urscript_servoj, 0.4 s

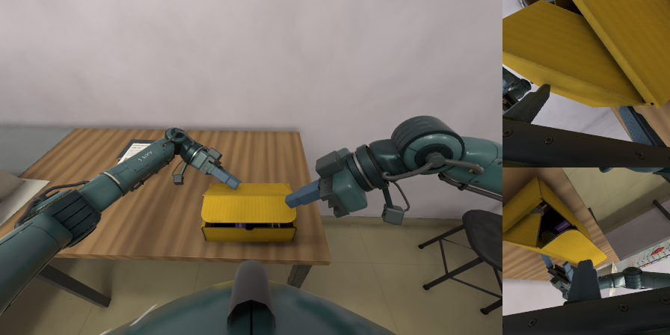R joints 68 62 -66 135 -85 56 0, 343 -79 223, 11 69 -71, -94 30 15, 0. L joints 57 22 -58 54 -58 90 -44, 492 45 103, -42 -82 -39, 69 -1 -72, 105. Torso joints 400. Base. Head 0 44. Camera 111 0 532, 72 0 -69, 0 -100 0
servoj([1.1807, 1.0871, -1.1582, 2.3559, -1.4911, 0.9798, -0.0085]) # right
rq_move(255) # right
servoj([0.9899, 0.3767, -1.0204, 0.9397, -1.0137, 1.5675, -0.7623]) # left
rq_move(12) # left
set_torso([0.400])
set_base([0.000, 0.000, 0.0000])
set_head([0.0003, 0.7684])

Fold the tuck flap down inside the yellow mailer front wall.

servoj([1.4063, 0.5329, -1.3517, 2.3303, -1.9435, 1.3875, 0.4602]) # right
servoj([0.9896, 0.3774, -1.0210, 0.9435, -1.0153, 1.5654, -0.7613]) # left
